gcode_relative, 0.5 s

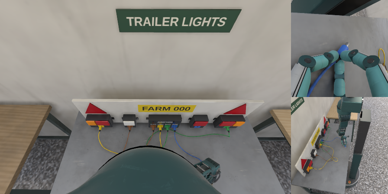R 88 -183 17, -36 76 -54, 67 62 42, 6, tips 0 -11 153, 10 5 152, -10 6 153. Base. Camera 103 4 900, 58 3 -81, 5 -100 0

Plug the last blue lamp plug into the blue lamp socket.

G91 G1 X0.0 Y-0.2 Z6.2 A0.0 B0.0 C0.0 S0.0
